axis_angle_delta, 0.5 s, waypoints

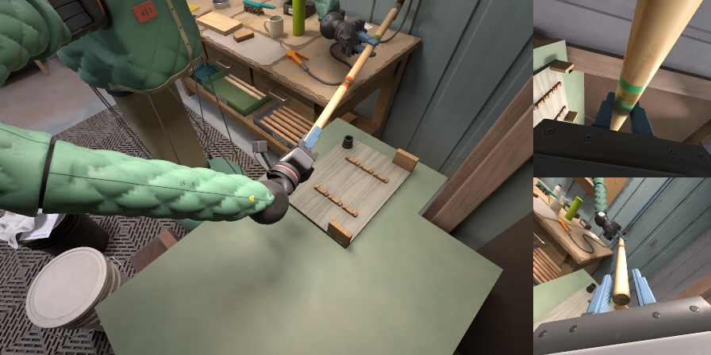R 732 -140 302, 0 100 -1, 57 1 82, 33. L 734 311 294, 87 -50 0, 0 0 100, 25. Camera 909 -563 752, -37 48 -80, 85 51 -9

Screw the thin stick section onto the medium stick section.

right position: 0.0 -0.2 0.0; rotation: 0.01 -1.00 0.01 63.9
left position: 0.0 -0.1 0.1; rotation: 0.98 -0.14 0.10 0.5; gripper: 0.0
